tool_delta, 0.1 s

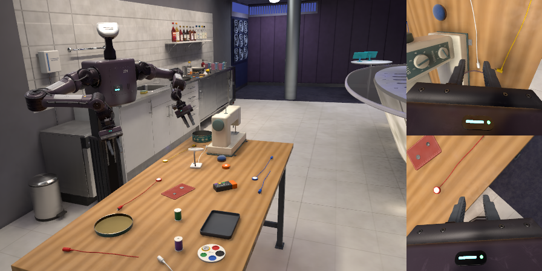R -461 547 1575, 30 89 -34, -90 14 -42, 34. L -101 546 2060, 41 89 -18, -79 45 41, 34. Base. Camera 1531, -1 29 96, 100 3 0

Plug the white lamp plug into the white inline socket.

R494502513 L500506513
